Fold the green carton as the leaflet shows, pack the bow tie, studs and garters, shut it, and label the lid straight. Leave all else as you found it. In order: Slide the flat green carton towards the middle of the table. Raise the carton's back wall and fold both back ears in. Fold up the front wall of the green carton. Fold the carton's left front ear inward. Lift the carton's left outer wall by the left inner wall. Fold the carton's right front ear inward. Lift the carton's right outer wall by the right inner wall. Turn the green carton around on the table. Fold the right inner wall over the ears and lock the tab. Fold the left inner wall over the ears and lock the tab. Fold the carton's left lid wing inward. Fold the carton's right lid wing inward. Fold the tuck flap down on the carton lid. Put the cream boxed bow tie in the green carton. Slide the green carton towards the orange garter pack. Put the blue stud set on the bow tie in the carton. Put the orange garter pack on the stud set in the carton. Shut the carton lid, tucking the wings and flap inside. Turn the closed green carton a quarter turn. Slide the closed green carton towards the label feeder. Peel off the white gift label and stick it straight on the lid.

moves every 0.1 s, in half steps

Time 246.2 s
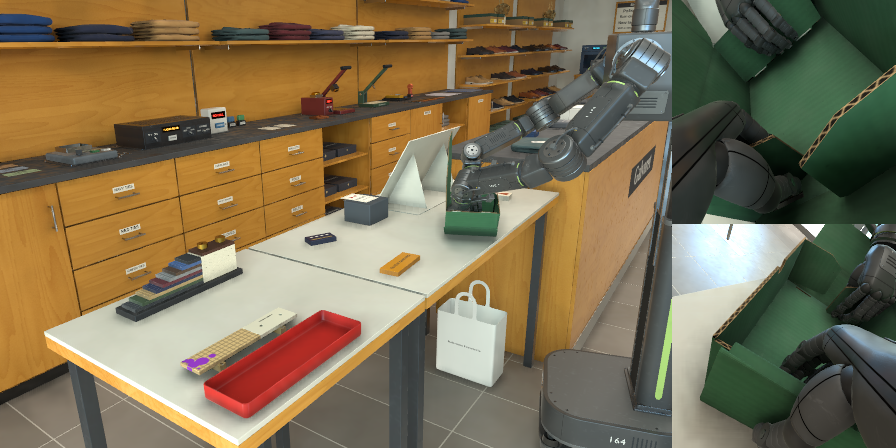C518 R622636710518598496470502405042t513512605i517565605m503569605r490569602l476566592e684560744 L596639664500600503494503400000t511468603i517458605m503459604r490459601l477460591e642569592

R504498508506498492500t500505499i500494499m500496500l500496500
R504496508i500493499
R504492508t500504500m500497500r500499500l501497500
R504490508t500505500i500495500m500497500l501497500
R505488511497502500500m500497500
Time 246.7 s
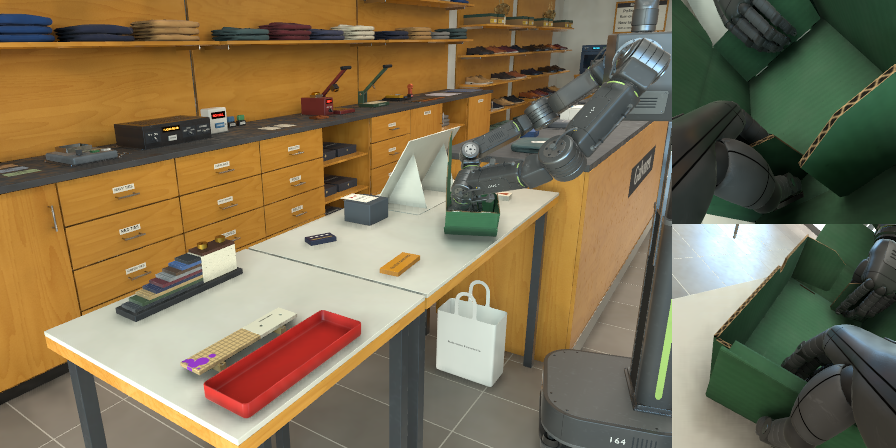C518 R623635712522598499471506404032t513518604i517561605m503564605r490568602l477561592e683559744 L596639664500600503494503400000t511468603i517458605m503459604r490459601l477460591e642569592

R505488511493502503500t500505500i500495500m500497500l500497500
R503490510t501506499i500493499m500496499l500500499
R503492507493502503500t501506499i500493499r500499500e501494508
Rt501507498i500492498m500495499l500499500
R503494502t500507499i500492499
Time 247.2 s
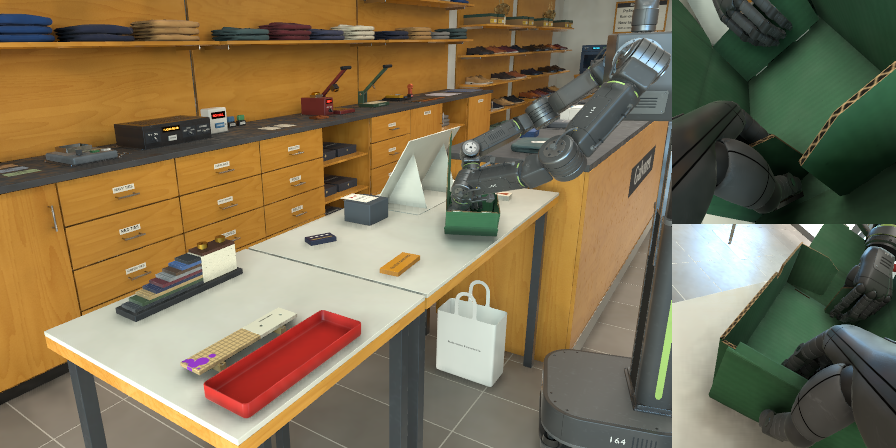C518 R623634713520598495470502405024t513523604i518558605m503561605r490567602l477560591e684559746 L596639664500600503494503400000t511468603i517458605m503459604r490459601l477460591e643569592

R502494501500500500500t500508498i500491498m500496500r500499500
R503494500t501509498m500496500r500498500
R503494500t501510497i500490497m500495499l500499500
Rt501511497
R501496498t501512496i499490498m500496499r500498500
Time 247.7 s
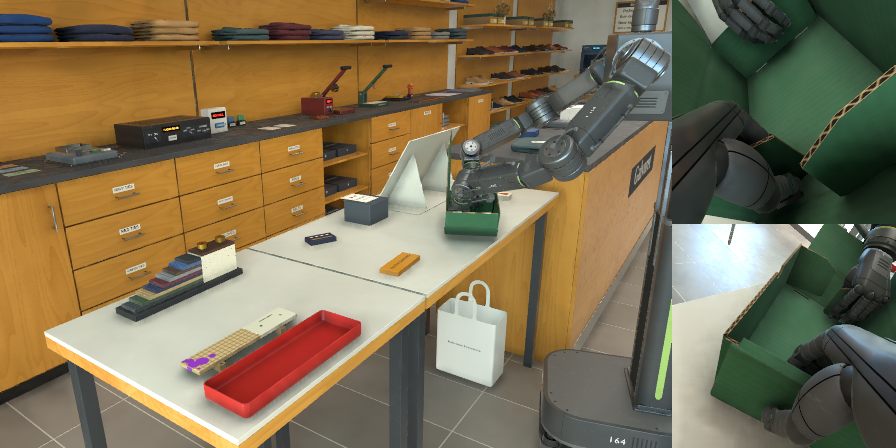C518 R623633714520598495470502405016t513526603i518554605m503556604r490565602l477558592e685558747 L596639664500600504494504400000t511468603i517458605m503459604r490459601l477461591e643569592

Rt502513496i499491498l500499500
Rt502514495i499491497m500497499r500498500 Lm501511494l499500500
Rt502516495i500490497m500496500r500498500l500499500
Rt502517494i500489496m500496499r500498500l500499500
Rt502518493r500497500
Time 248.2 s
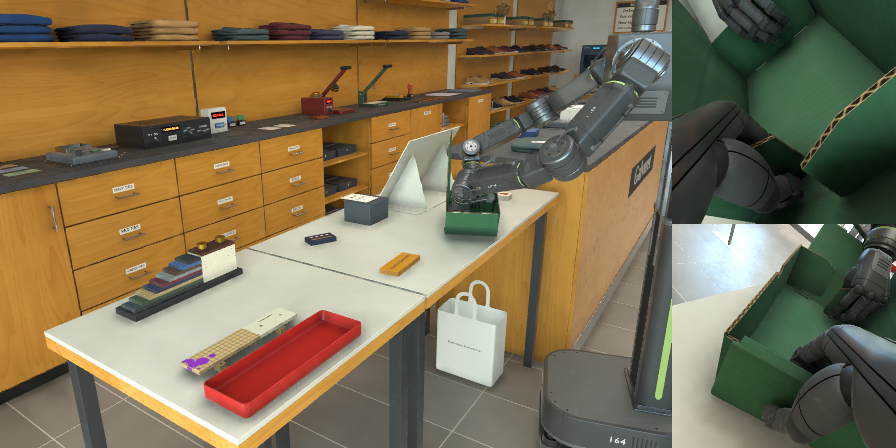C518 R623633714521598495470502405012t513528603i518551605m503554604r490563602l477558592e685558747 L596639664500600504494504400000t511468603i517458605m504459604r490459601l477460591e643569592

Rt502520492i499488496m500496499l500498500
Rt502521492r500497500
Rt502522491i499487495r500497500
Rt503523490i499485495m500494498l500498500
R500494497t503524489i500484494r500497499
Rt503525488i500484494m501494498r500497499l500498500
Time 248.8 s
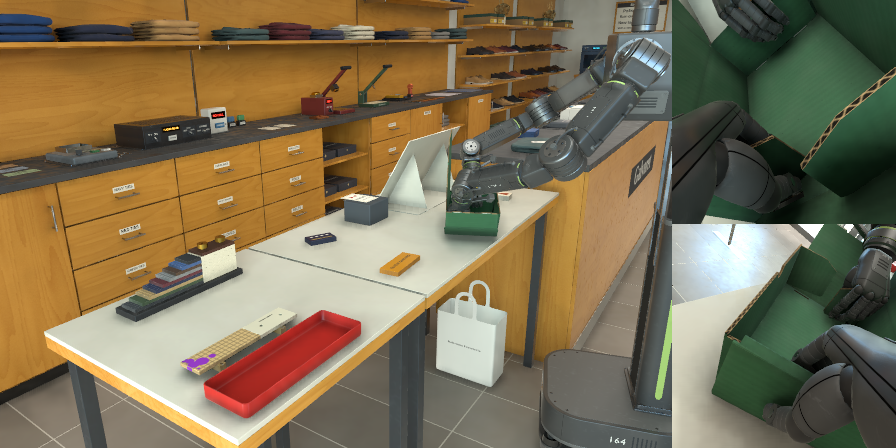C518 R623633714521598495470502405008t513529603i517549605m503551604r490558602l477555592e685558747 L596639664500600503494503400000t511468603i517458605m504459604r490459601l477460591e643569592

Rt503526487m501495498l500498500
R499496494t503526487i498486494m500495498r500498500
R499496494t503527487m500494498r500498500l500498500
Rt503528486i499484493l500498500
Rt503529485r500498500
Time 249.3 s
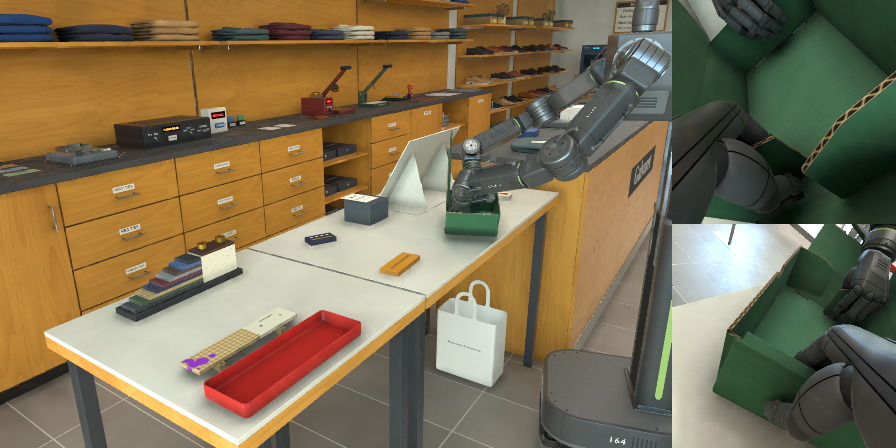C518 R624632714521598495470502405004t513531603i515547605m503549604r490554601l477552592e685558747 L596639664500600504494504400000t511468603i517458605m504459604r490460601l477460591e643569592

Rt504530484i501483492m500493497r500498500l500498499
Rt505531483i503482492r500498500l500498499
Rt505531482i501482491r500498500
Rt504532481m501493496r500497500l500499500
Rt505533480i499481490
hold
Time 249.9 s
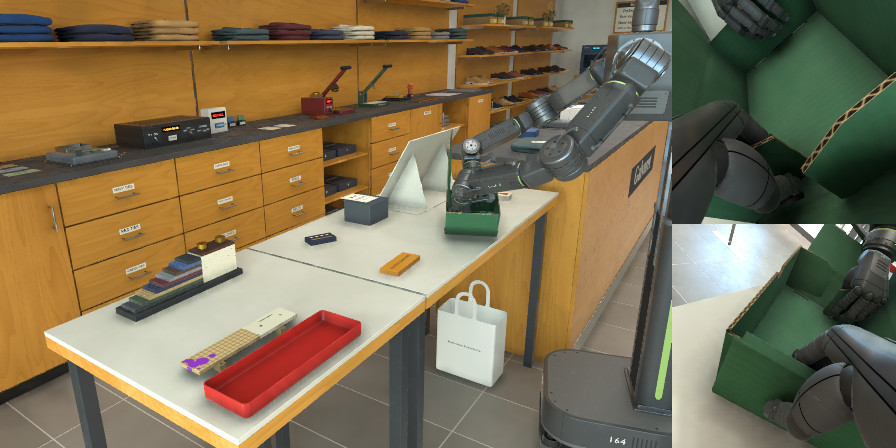C518 R623632714521598495470502405004t513531603i518547605m504548604r490550601l477551591e685558747 L596639664500600504494504400000t511468603i517458605m504459604r490460601l477460591e643569592

Rm500492496r500497499
R499504494t503529484i499484492m500494497
R499510494t503526487i500486493m500495498r500498500
R499516494t502523489i499487494m500496498r500499500
R499520494497500500500t502521490i498489495
R501520496t501520491i497490496
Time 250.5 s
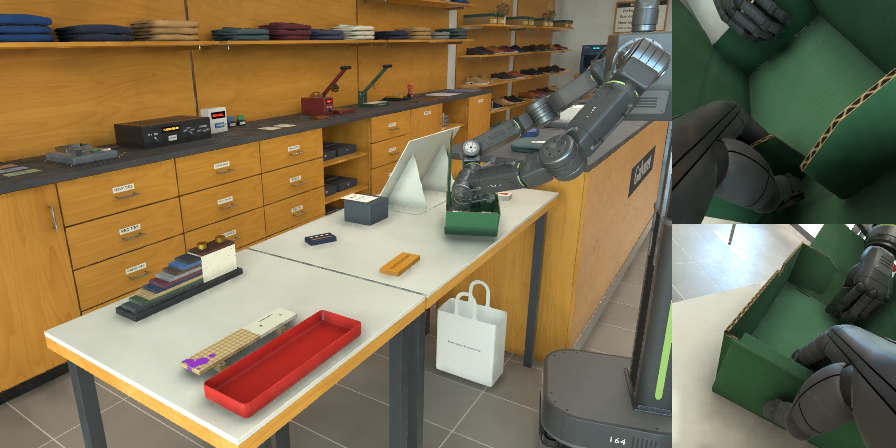C518 R624634714521598495470502405004t513530603i518546605m503548603r490550601l477550591e684559746 L596639664500600503494503400000t511468603i517458605m504459604r490460601l478460591e643569592

R501522496t501520492m500497499
R500526497t501519492i499491496m500498499
R500532497t502519492i499490496
R501532496
R502532497499500502500m500498500
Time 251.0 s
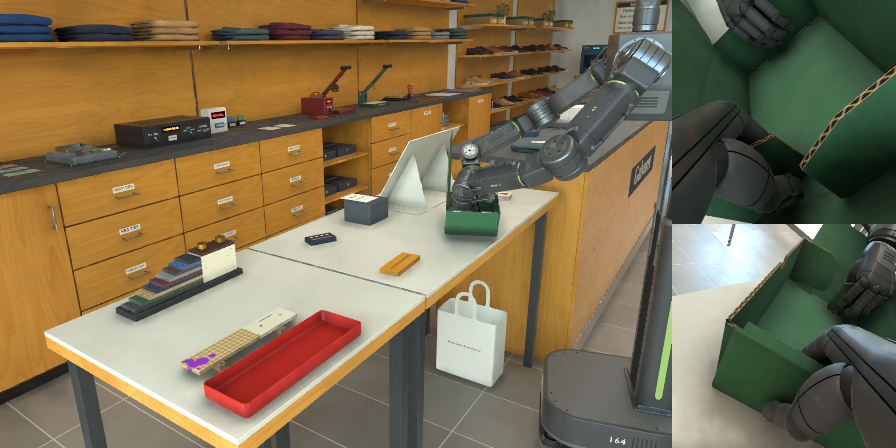C518 R623636714520598494470500405004t514530603i517546604m503548603r490549601l477550591e683560743 L596639664500600503494503400000t511468603i517458605m504459604r490460601l477460591e642569592

hold
hold
hold
hold
hold
R505528496t500519493i500492497 Lm501512493l499500500
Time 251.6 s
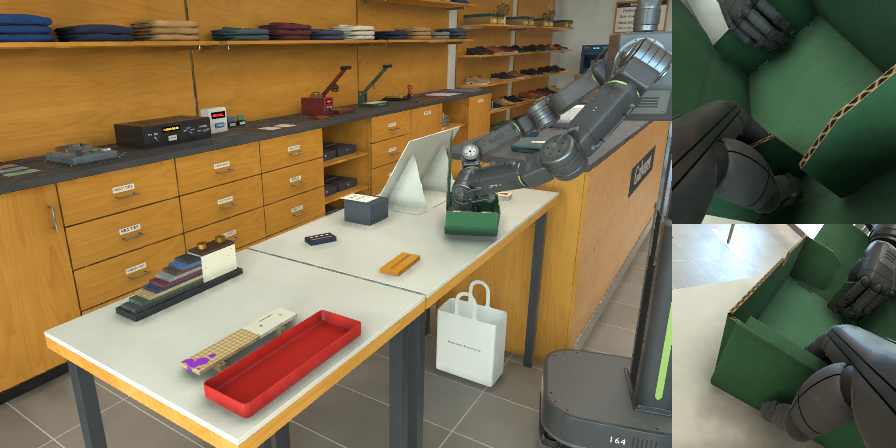C518 R623637714518598495471500404005t515529603i517545604m503547603r490549601l476550591e683560743 L596639664500600503494503400000t511468603i517458605m504459604r490460601l477460591e642569593

R505532496
R505534496
R507532497t500520492
hold
hold
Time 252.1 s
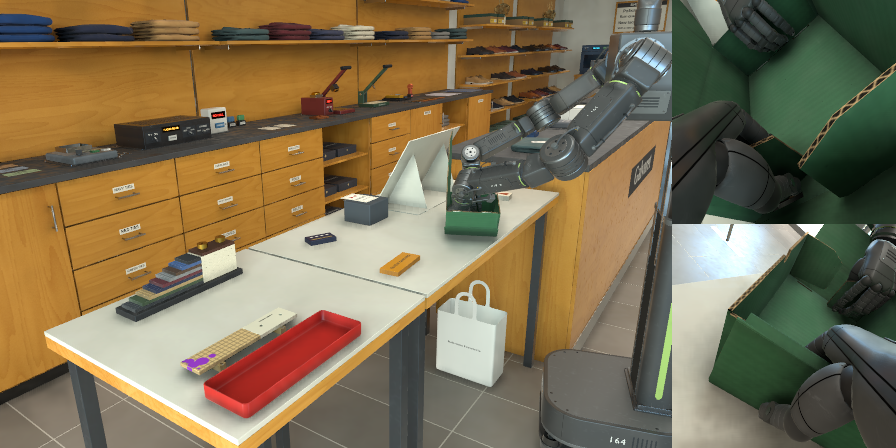C518 R622638714516599495471500404005t516528604i518544604m503546603r490549601l476550591e683561742 L597639663500600503494503400000t511468603i517458605m503459604r490459601l476460592e642569593

R508528499497502490500
hold
R508528499
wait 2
R507530500t499518493i499494497m501500500
R509530501t499517494i499495498m500501500
Rt498516495i499496498
R509532504t498515495
Rt498514496 Lm502512492l501501500
Ri500497499r500501500
Rt498514496m500501501l501501500
Rt498513496
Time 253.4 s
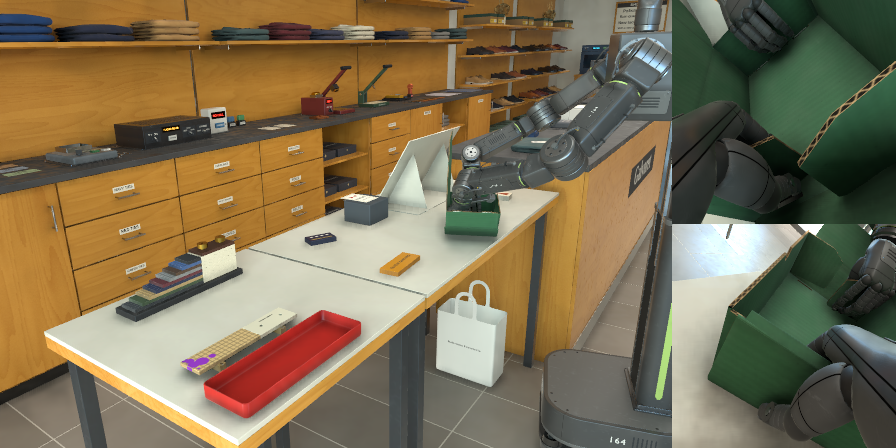C518 R622638714515599496471500404007t516527604i518545604m503548604r490550601l476550591e683561742 L597639663500600503494503400000t511468603i517459605m503459604r490459601l477460592e642569593

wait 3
R511530505498502486500t498516494i499495498m500499499
R513530506500502486500t499517494
R511530508503504485500
R511530508503504485500
R512530511505504486500i500494498
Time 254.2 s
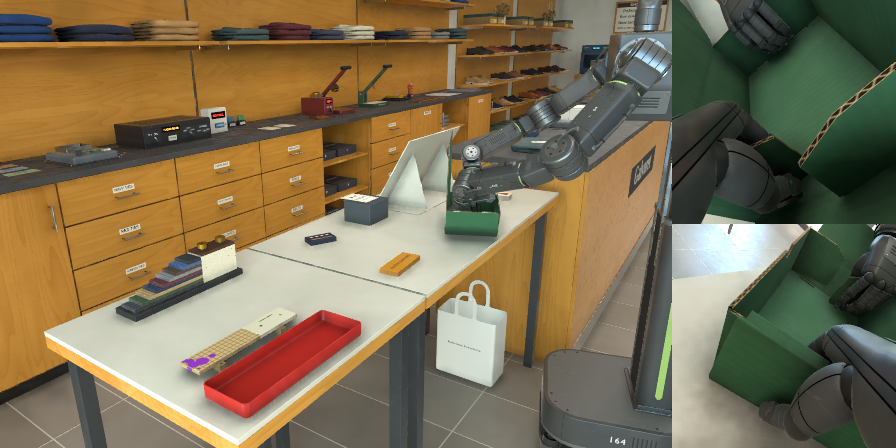C518 R622638714515599499470503405006t516528604i517545604m503548603r490550601l475550591e684560743 L597639663500600504494503400000t511468603i517459605m503459604r490459601l477460592e642569593

R512530511505502486500
R514530512506502485500
R512530514506502485500
hold
hold
